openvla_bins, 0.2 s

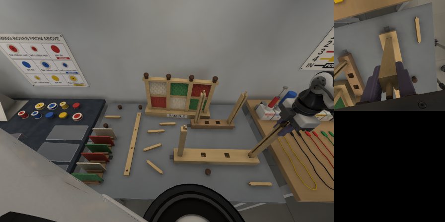R 445 75 532, 0 67 75, -3 75 -66, 23. Base. Head 26 48. Camera 1453, 0 -67 -74

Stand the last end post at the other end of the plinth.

128 135 135 128 128 128 0 128 128 128 128 128
